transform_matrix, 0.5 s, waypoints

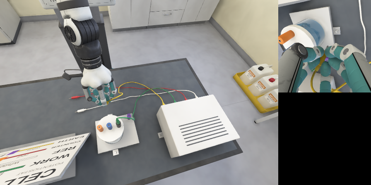R 604 84 991, 39 3 -92, -40 91 -14, 14, tips 0 -15 147, 14 -4 147, 8 12 147, -8 14 147, -14 -6 147. Base. Camera 853 133 1444, -48 18 -86, 25 97 6
matrix: -0.830 -0.399 0.389 0.604 -0.424 0.905 0.025 0.084 -0.363 -0.144 -0.921 0.991; gripper: 0.014; thumb: 0.000 -0.015 0.147; index: 0.014 -0.004 0.147; middle: 0.008 0.012 0.147; ring: -0.008 0.014 0.147; little: -0.014 -0.006 0.147
base: 0.000 0.000 0.000

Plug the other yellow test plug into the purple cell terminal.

matrix: -0.807 -0.160 0.569 0.628 -0.067 0.981 0.181 0.153 -0.587 0.108 -0.802 0.977; gripper: 0.012; ring: -0.012 -0.001 0.142; little: -0.009 0.008 0.142
